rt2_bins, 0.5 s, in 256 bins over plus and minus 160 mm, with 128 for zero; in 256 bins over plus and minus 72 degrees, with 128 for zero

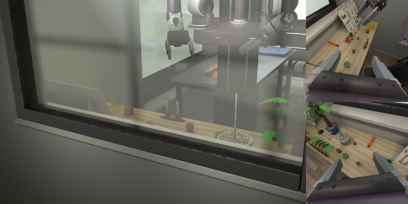R 331 -237 349, 69 25 -68, 34 -94 0, 94. L 338 34 379, 5 -80 -60, -99 4 -14, 94. Base. Camera 2063 37 766, -91 -22 -34, -22 97 -3

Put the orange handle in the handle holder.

0 128 126 128 128 128 128 0 128 126 128 128 128 128 0 127 33 125
